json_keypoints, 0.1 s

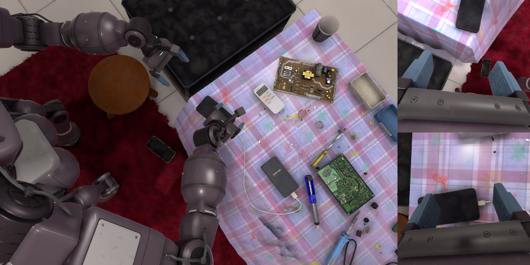R 757 -280 70, 66 13 -74, 19 -98 -1, 90. L 696 -47 122, 21 -68 -70, -96 -29 0, 94. Camera 563 -362 1058, 8 10 -99, 80 -59 0
{"right": {"points": [677.0, -295.8, 158.0, 746.2, -225.9, 70.1, 767.2, -333.6, 69.4]}, "left": {"points": [671.4, 35.0, 206.7, 641.8, -63.1, 122.1, 750.9, -30.2, 122.6]}}

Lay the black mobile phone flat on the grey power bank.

{"right": {"points": [673.7, -276.7, 155.7, 754.6, -220.0, 68.2, 756.8, -329.8, 68.0]}, "left": {"points": [662.5, 71.7, 220.1, 634.1, -27.3, 136.3, 742.7, 7.3, 136.0]}}
